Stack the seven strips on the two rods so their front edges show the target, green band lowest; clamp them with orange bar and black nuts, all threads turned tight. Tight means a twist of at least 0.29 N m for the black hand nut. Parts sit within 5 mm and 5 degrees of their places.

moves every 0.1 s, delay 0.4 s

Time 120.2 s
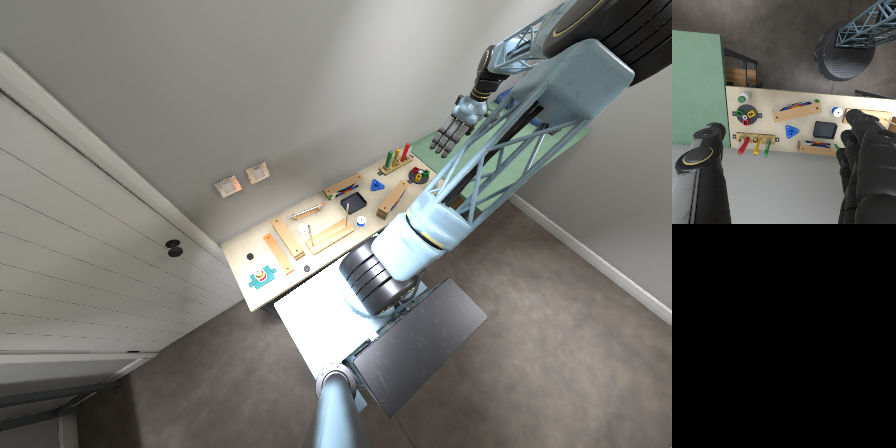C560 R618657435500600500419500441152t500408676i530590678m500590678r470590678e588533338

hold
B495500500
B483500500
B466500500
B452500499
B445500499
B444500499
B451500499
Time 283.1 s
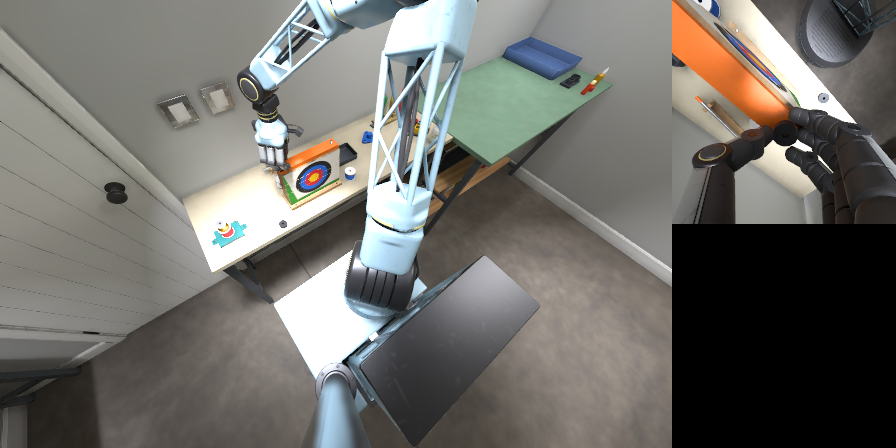C560 R447653402500600500468500405030t500474675i530515675m500528678r470514675e528518351

R499500498500552499500t500513496i500499500m500487496r500499500
R499500499500551500500e486495489
R499500499500550500500
R499500499500550500500
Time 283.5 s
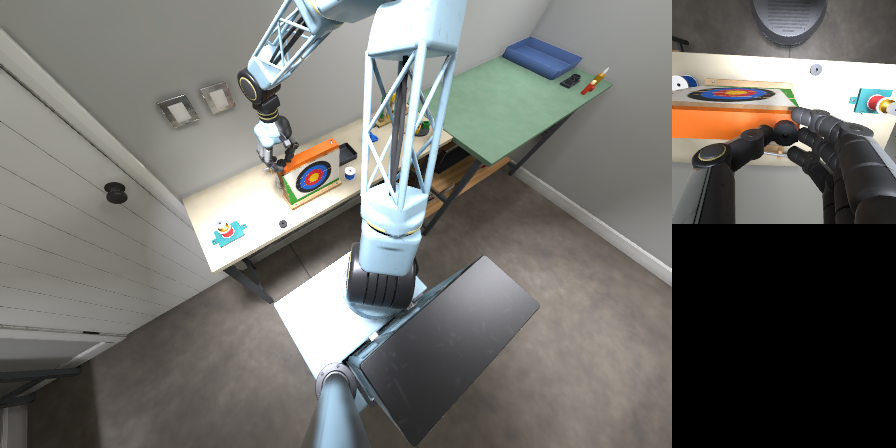C560 R447653401500600500413500451030t500474676i530517676m500528678r470516676e520514344

R498500499500550500500t500511497i500501501m500487497r500501501
R499499499500550500500t500510497
R499500500500550500500m500488497
R499500500500550500500t500509497i500501500m500490497r500501500
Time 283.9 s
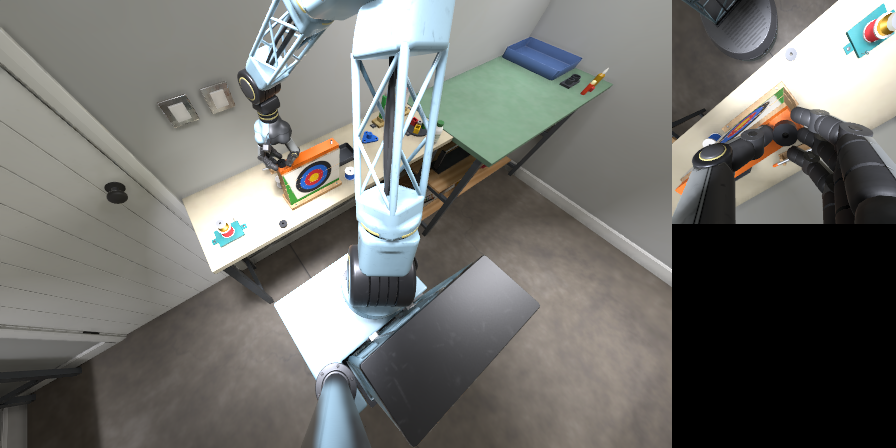C560 R447653401500600500402500518030t500475676i530517676m500528678r470516676e514512340

R499500500500549500500t500508498i500502500m500490498r500502500e491498494
R499500501500549500500t500507498
R499500501500549500500t500506498m500489497
R499500500500549500500t500507498
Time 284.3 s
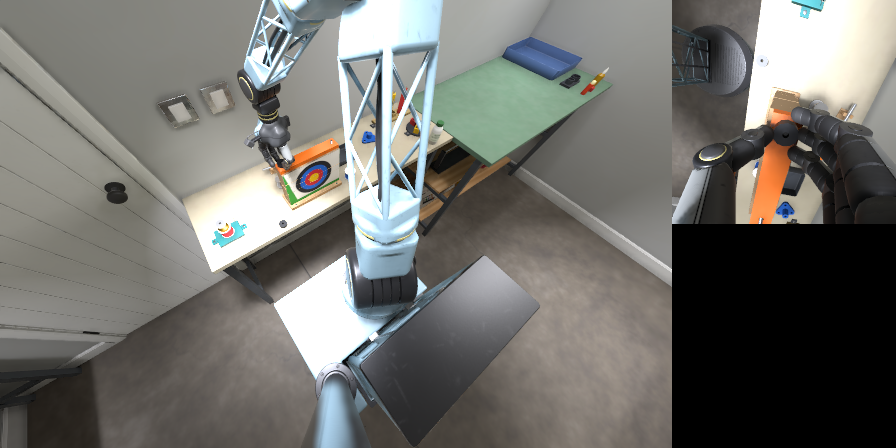C560 R447653401500600500436500577030t500474676i530518677m500528679r470517677e508511336

R500500500500549500500t500508497
R500500501500549500500t500509497i500499500m500489497r500499500
R500500501500548500500t500510497
R500500500500547500500m500489497
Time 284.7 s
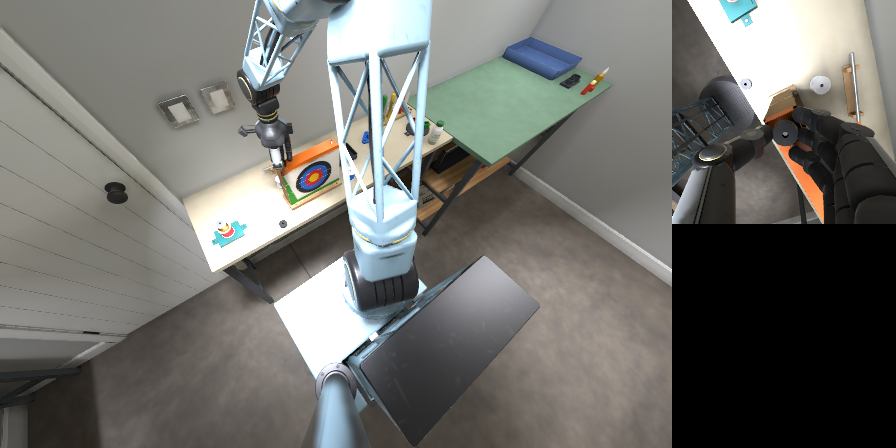C560 R447653401500600500498500600031t500474676i530519677m500528679r470518677e504510333

R501500500500547500500m500488497e494500496
R501500501500547500500
R501500501500547500500m500489497
R501500500500547500500t500509497
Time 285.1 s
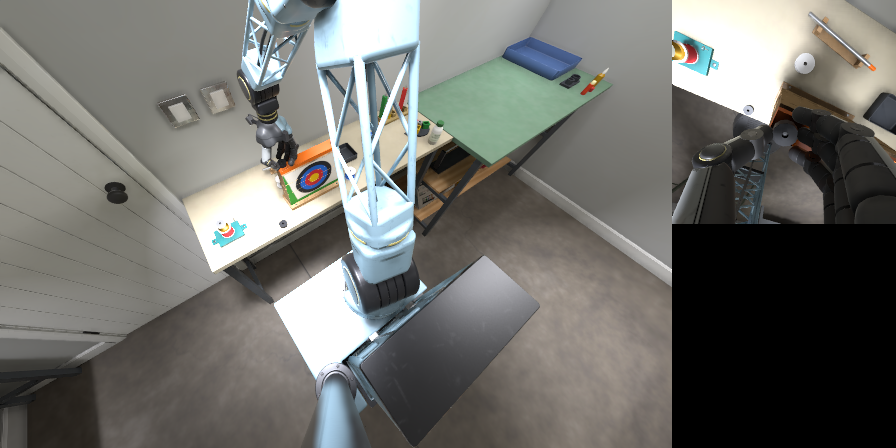C560 R447653401500600500561500579030t500474676i530519677m500527679r470518677e500510330

R501500500500543500500t500504499m500495499
R501500500500536500500t500500499m500500501
R501500500500523500500t500499500i500501500m500501500r500501500
R501499500500508500500
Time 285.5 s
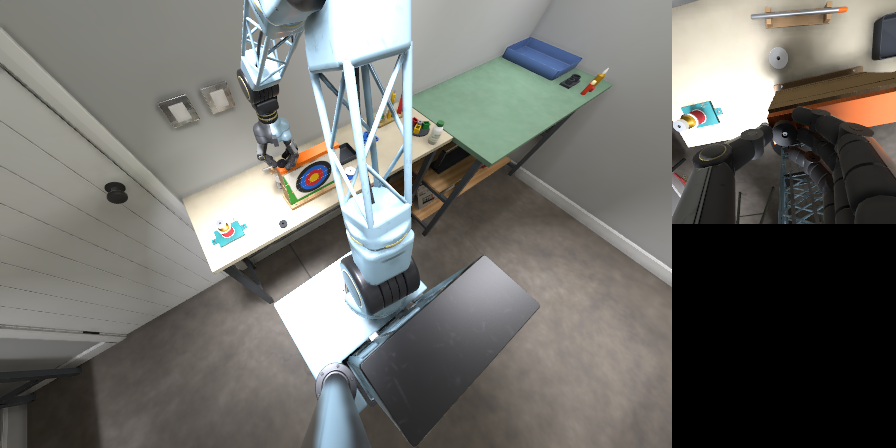C560 R447653401500600500597500525030t500474676i530519677m500527679r470518677e498510328

R501499500500492500500t500499500i500502500m500501499r500502500
R501499500500479500500i500503500m500502500r500503500
R500500500500468500500t500495499i500507500m500505499r500507500
R500500499500459500500t500492499i500511501m500507500r500512501
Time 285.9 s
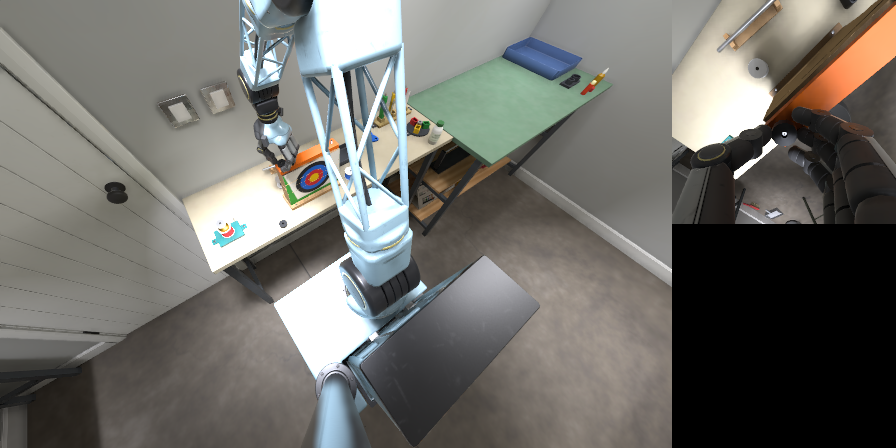C560 R447653401500600500597500476033t500472676i530519677m500528679r470518677e495510326

R500500500500454500500t500493500i500510501m500504500r500511501e510501507
R500500500500452500500t500497500i500507501m500501500r500508501
R500500500500452500500m500499500
R500500499500452500500t500501500
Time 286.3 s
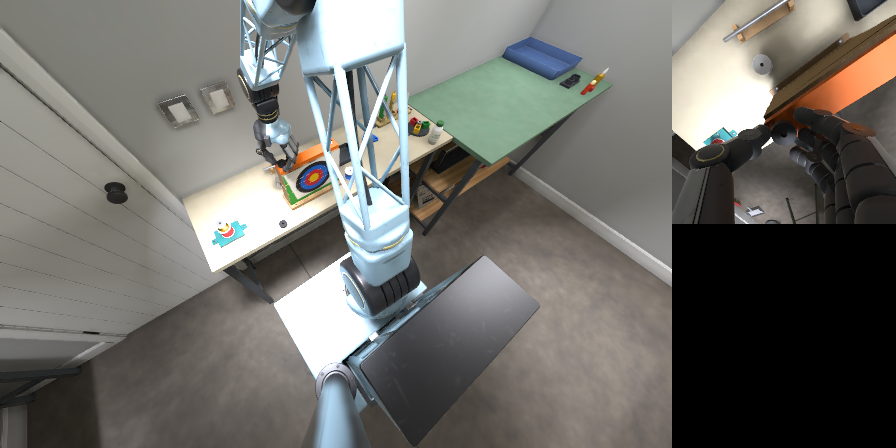C560 R447653401500600500600500499037t500470676i530522677m500530679r470521677e496510327

R500500499500452500500i500501500
R500500500500452500500r500501500
R501500500500452500500
R501500500500452500500e512501508
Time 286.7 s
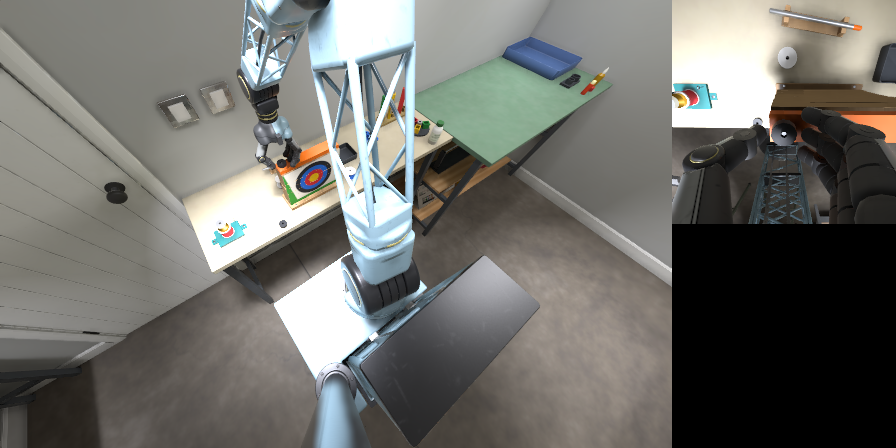C560 R447653401500600500580500560046t500464676i530531678m500534678r470532678e499510329

R500500500500453500500
R500500501500453500500
R500500500500452500500
R501500501500452500500
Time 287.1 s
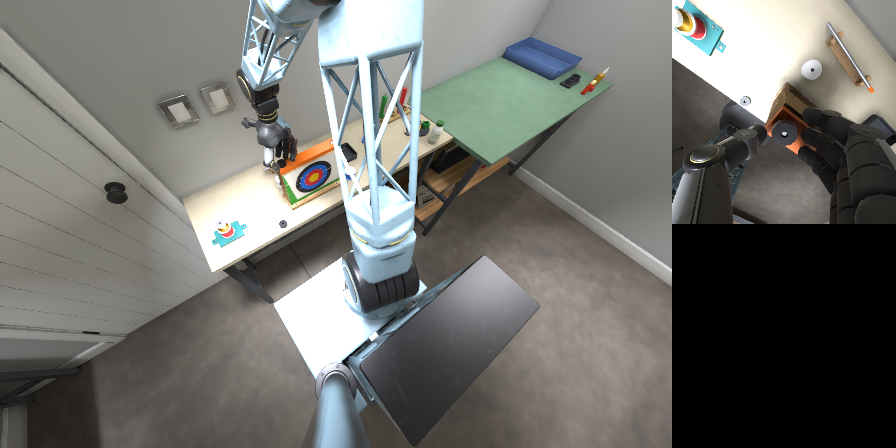C560 R447653401500600500525500597045t500465676i530532678m500533678r470532678e503510331

R503501502501452501500m500499500
R503502504501457501500t500504500i500497500m500496500r500496500
R503502504501463501500t500507500i500493500m500492500r500493500
R501501503501476501500t500510500i500490500m500490500r500490500
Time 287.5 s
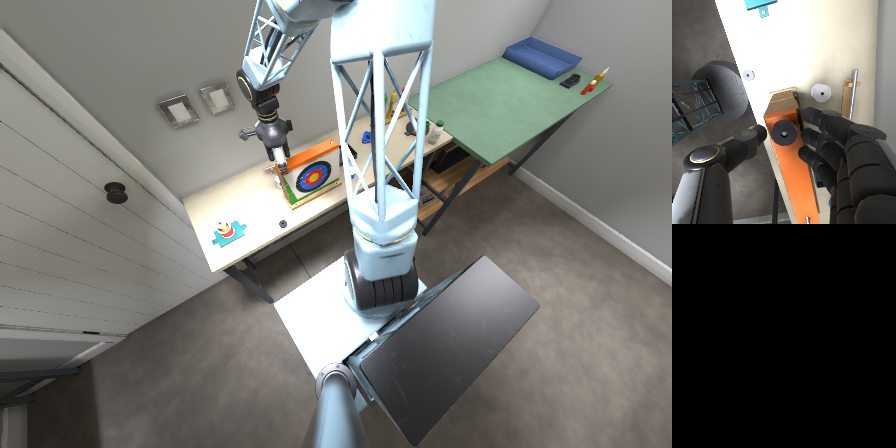C560 R447653401500600500460500592045t500465676i530532678m500533678r470533678e507511334

R501501501501489501500t500503499i500499500m500498499r500499500
Rt500512496i500495498m500494498r500495498
R500500500500500500500t500521492i500491497m500488496r500491497
Rt500527489i500486496m500483495r500486496
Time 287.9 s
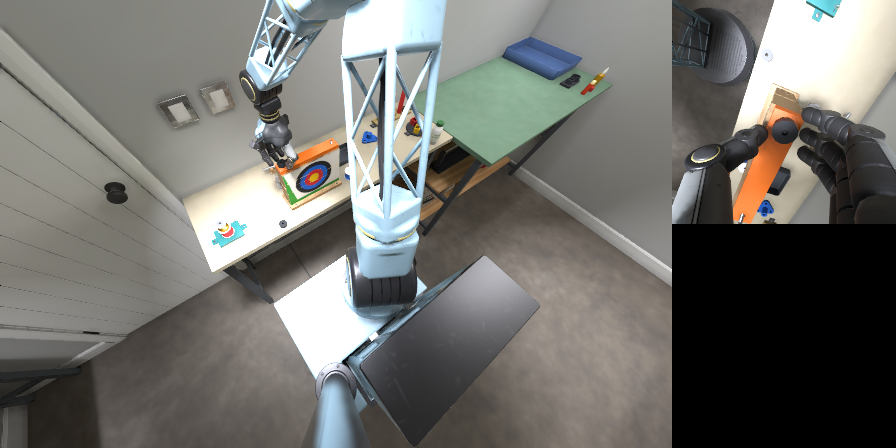C560 R448653402499600501415499553039t500467676i530530678m500530678r470530678e511511337

Rt500522491i500491497m500485495r500491497
Rt500525490i500492498m500480494r500492498
R498499500500503500500t500524490i500494498
R498499500500507500500t500525489i500493498m500478493r500496499
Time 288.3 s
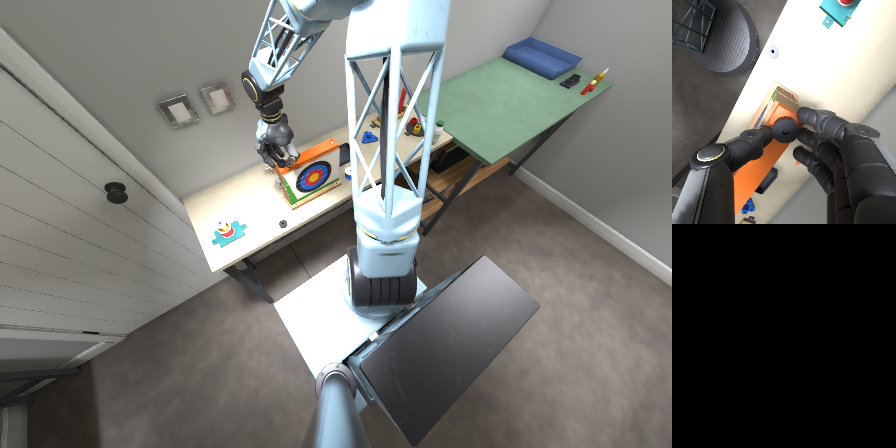C560 R448654403498600502410498544029t500475674i530523676m500527678r470523676e512512338

R498499500500515500500t500524490e499500499
R498499500500523500500t500522490r500499500
R499500499500535500500t500521492i500494499m500479494r500501501
R499500499500543500500t500519492i500495499m500480494
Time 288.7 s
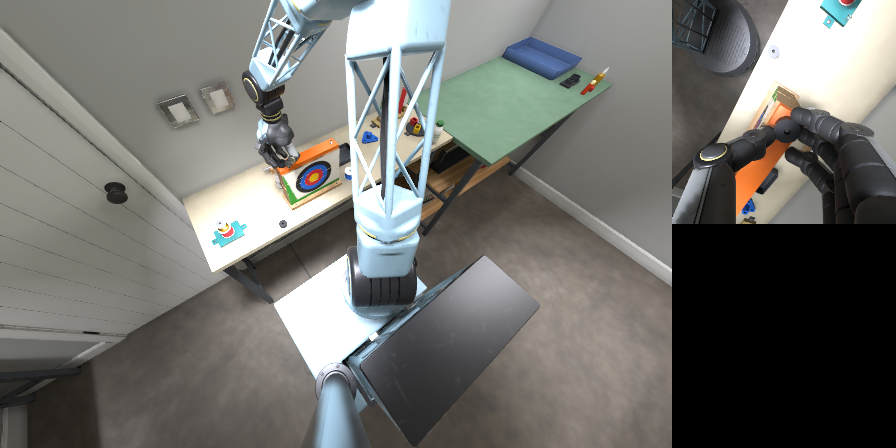C560 R449654402498600501411498545027t500478674i530517675m500528678r470512674e512511337

R499499498500548500500i500496499r500502501
R499500499500548500500t500515494i500497499m500484496
R499500499500541500500t500506498i500499500m500494499r500501500
R499500500500532500500t500500499i500501500m500501500r500499500
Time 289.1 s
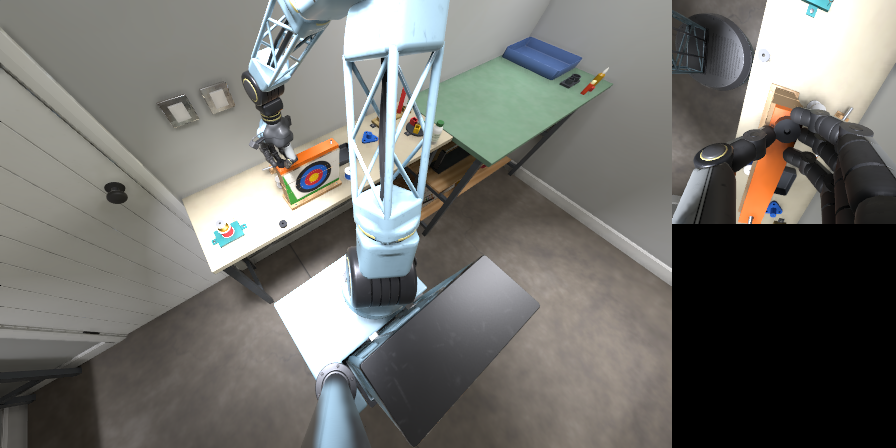C560 R449654402499600502428498569027t500478674i530517675m500528678r470510673e510511336

Rt500500499r500500499
R500500501500505500500t500500499i500501500m500501500r500501500
R500499501500498500500i500502500m500501500
R500498501500495500500t500499500i500504500m500503500r500503500
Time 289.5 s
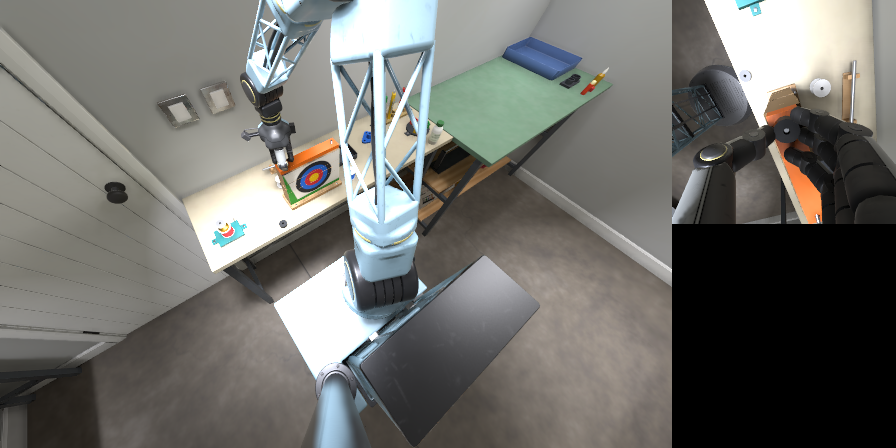C560 R449654401500600503481497598028t500477675i530517676m500528678r470512674e506510332

R500499501500488500500t500494501i500511501m500506500r500510502
R500499502500480500500t500490501i500513502m500507500r500516503
R500500502500469500500t500490501m500504500r500516503
R499500503500460500500t500494501m500501500r500512503e512502509
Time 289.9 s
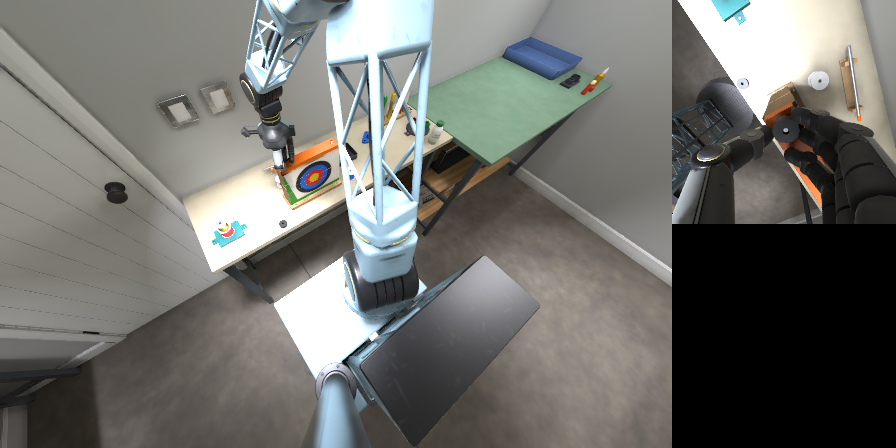C560 R449654401500600503494497600032t500474674i530517676m500529678r470512674e505510331

R499500503500454500500t500498501i500503501m500498500
R499500503500453500500i500500501r500501501
R499500502500459500500t500504500i500496500m500495499r500496500
R498500501500468500500t500507500i500492500m500493500r500492500
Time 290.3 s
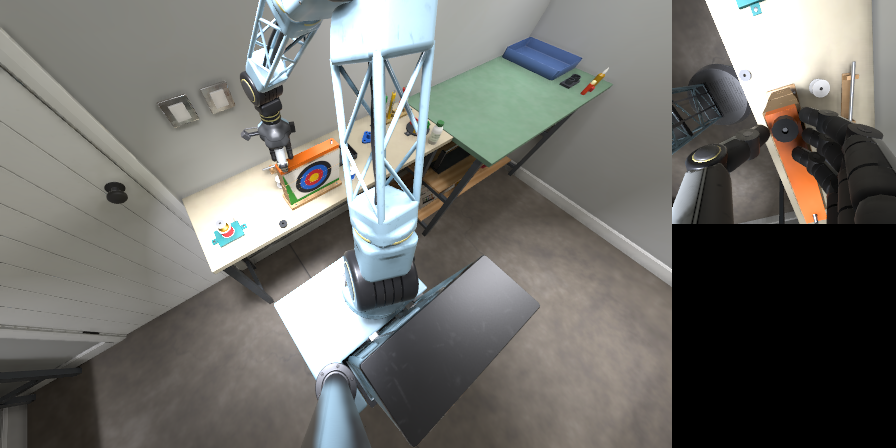C560 R449653401500600503468497595045t500467675i530529677m500535678r470525676e507510332

R499500500500481500500t500510500i500495500m500490500r500495500
R500500500500492500500t500506500i500495500m500490500r500495500
R500500500t500505500i500495500m500495500r500495500
Rt500502499i500499500m500498499r500499500
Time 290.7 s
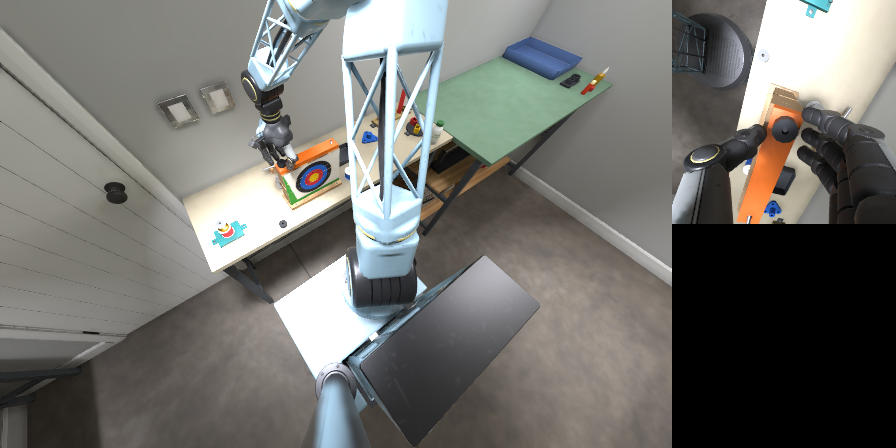C560 R448653402498600502419498558045t500465676i530531678m500533678r470530678e511511336

Rt500514495i500494498m500492497r500495498
R501501500500501500500t500524490i500490496m500487495r500490496
R500501500500503500500t500527489i500488496m500484495r500488496
R500500500500508500500i500491497m500482495
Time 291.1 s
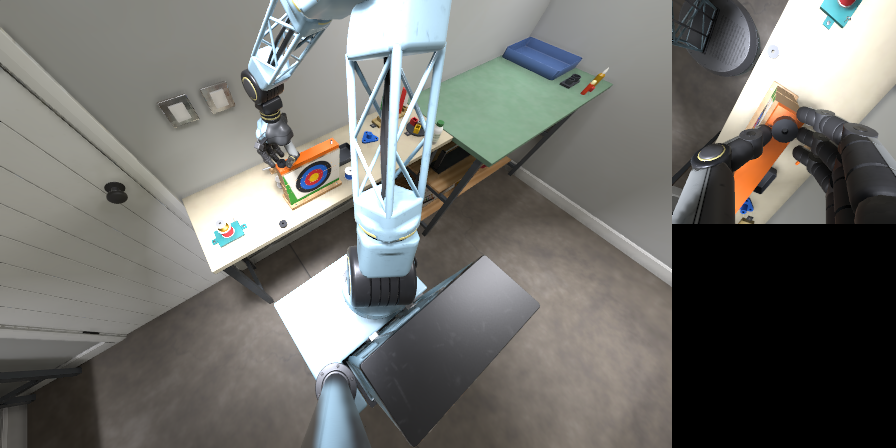C560 R448653403498600501410498543031t500472676i530524678m500526679r470523678e512512338

R499500500500516500500t500522491m500480494
R499500499500525500500t500520492r500499500
R499500499500536500500t500518493i500496499m500481495
R499500498500544500500t500517494m500482495r500502501
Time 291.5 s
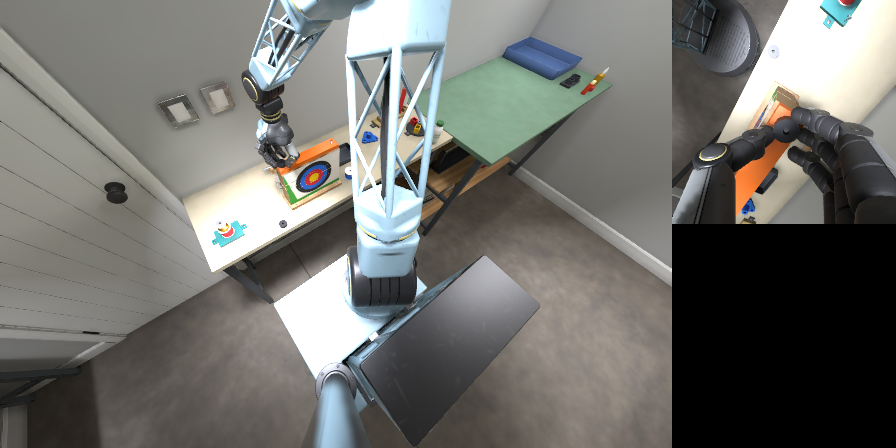C560 R448654403498600501411498545027t500477675i530517676m500528678r470515675e512512338

R499500498500548500500t500516494i500497499m500483495e490497492
R499500498500547500500t500512496i500498500m500487497
R499500499500540500500t500504499i500499500m500496499r500499500
R499500500500531500500t500500499i500501500m500501500
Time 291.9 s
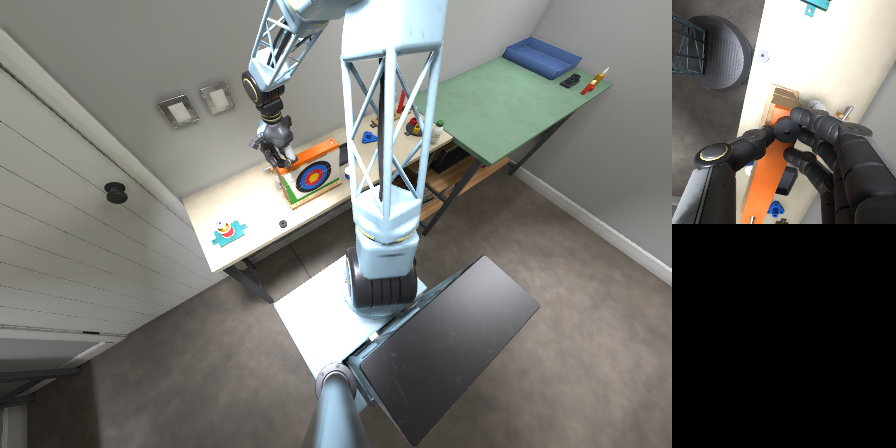C560 R449654402498600502429498570027t500477675i530516676m500528678r470511674e510511335

Rt500500499r500500499
R500500501500504500500t500500499i500503500
R500499501500497500500t500500499m500501500r500502500
R500498501500495500500t500498500i500505501m500503500r500504501
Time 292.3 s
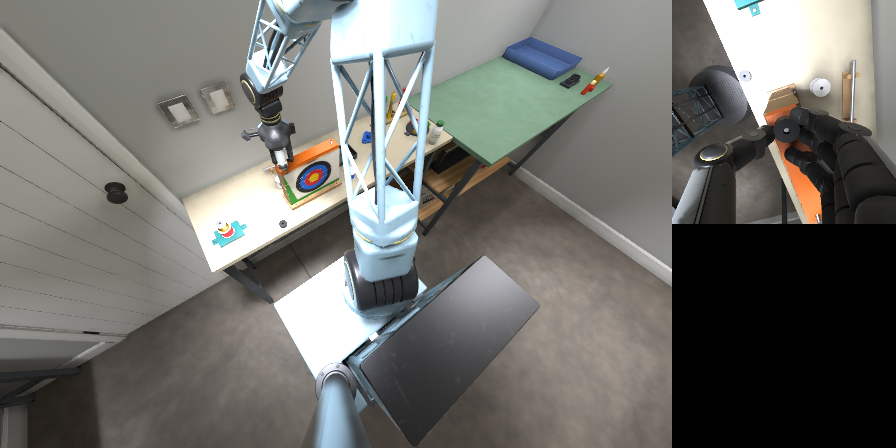C560 R449654401500600503482497598029t500476675i530516676m500528679r470512675e506510332

R500499501500488500500t500494500i500512501m500506500r500511502
R500499502500479500500t500490501i500514502m500507500r500517503
R500500502500468500500t500490501m500504500r500516503
R499500503500459500500t500495500m500501499r500511502
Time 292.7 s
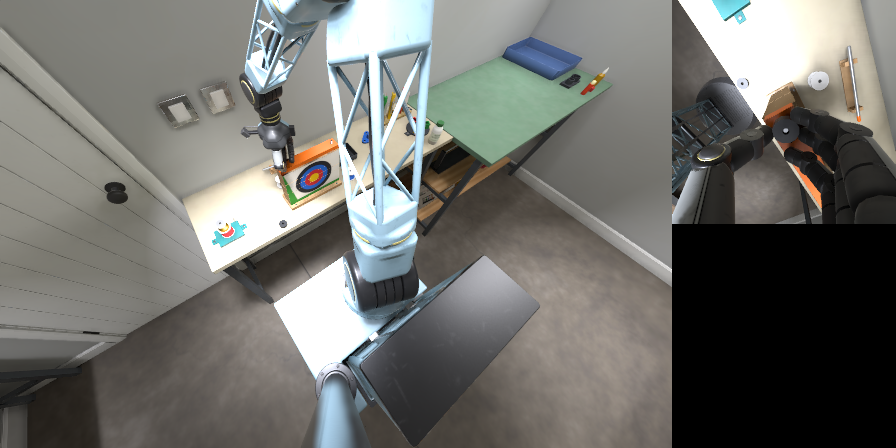C560 R449654401500600503493497600032t500474675i530517676m500529679r470512674e505510331

R499500502500454500500t500499500m500498499r500506501
R499500503500453500500i500500501r500500501e514504512
R499500502500460500500t500505500i500496500m500495500r500495500
R499500502500469500500t500508500i500492500m500492500r500491500
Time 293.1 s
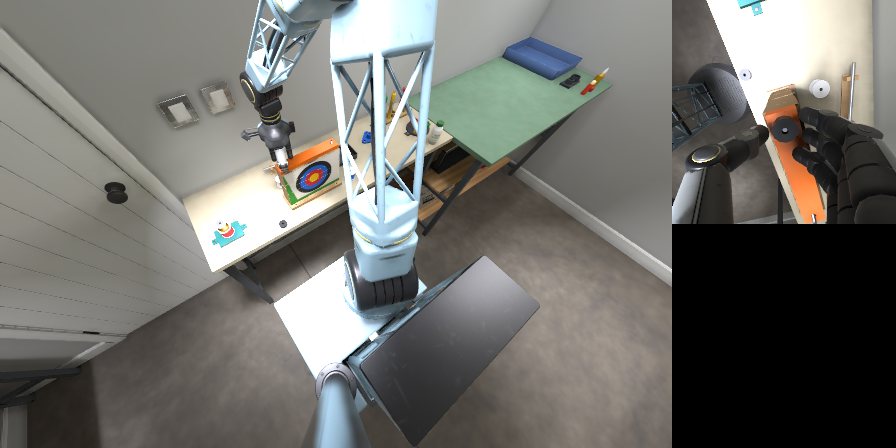C560 R449653402500600503467497594046t500466676i530529677m500535679r470526677e507510333

R499500500500482500500t500511500i500495500m500489500r500495500
Rt500509500i500495500m500490500r500495500
R500500500500499500500t500504500i500495500m500499500r500496500
Rt500507498i500496499m500496499r500496499
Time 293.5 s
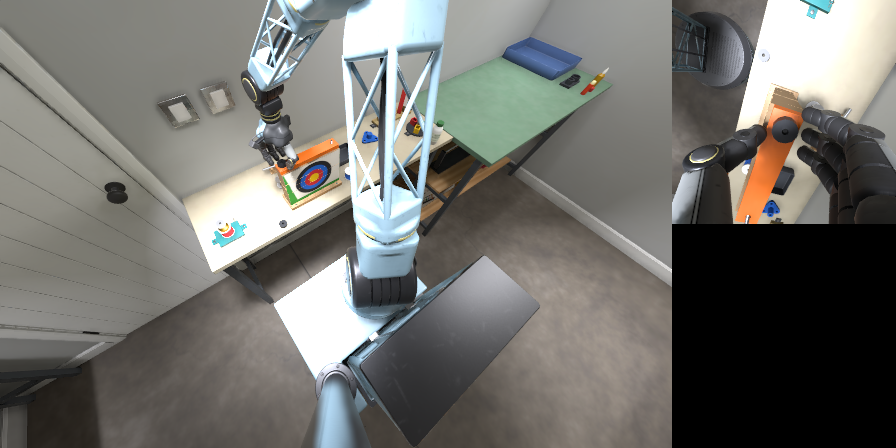C560 R448654402498600502418498558045t500465676i530531678m500533678r470530678e511511337

Rt500518493i500492497m500490496r500491497
R500501500500501500500t500527488i500488495m500484494r500488495
R500501500500504500500t500524489i500490496m500484495r500490496
R499500500500509500500t500524490i500492498m500481495r500493498
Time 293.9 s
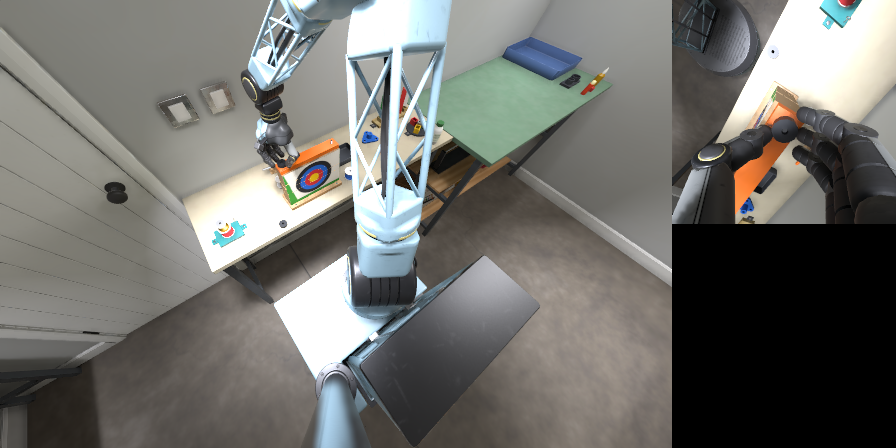C560 R448653403498600501410498544031t500473676i530524678m500527679r470523678e512512338

R499500500500518500500t500521491i500495499
R499500500500528500500
R499500499500538500500t500519493i500497500r500500501
R499500499500544500500t500517494i500498500m500482495r500502501
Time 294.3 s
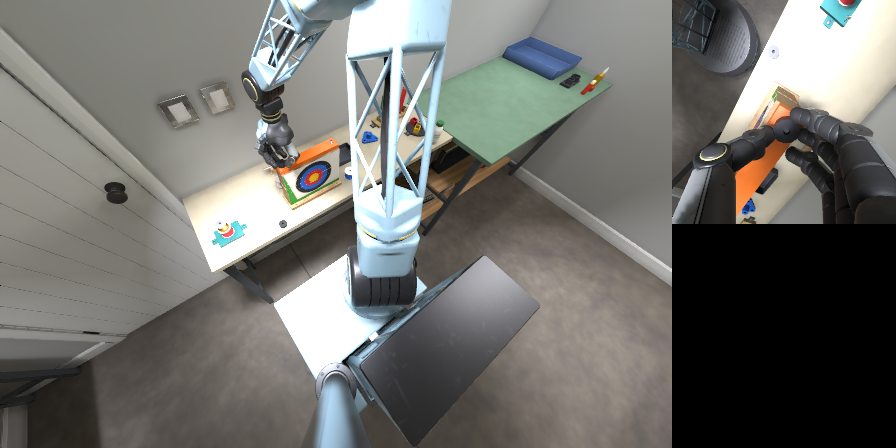C560 R448654402498600501411498545027t500477674i530515675m500528678r470512674e512512338

R499500499500541500500t500516494i500499500
R499500499500534500500t500515494i500501500m500484495r500503500
R500500500500522500500t500514495i500502501r500503501
R500500501t500513496i500503501m500485496
